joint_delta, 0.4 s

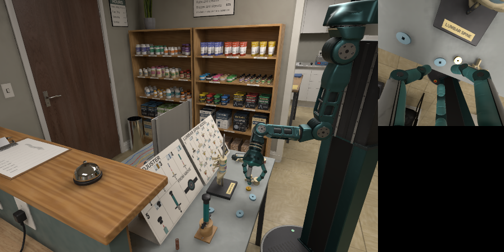R joints 26 -3 97 36 -77 113, 387 -78 118, -1 0 -100, -78 -62 1, 48, tips 0 -32 153, 28 16 152, -28 16 153. Torso joints 833. Base. Camera 966 709 780, -29 -88 -37, -95 32 -3

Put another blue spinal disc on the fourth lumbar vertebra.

R494504348531620398499t500500500i500500500m500500500 B500500500
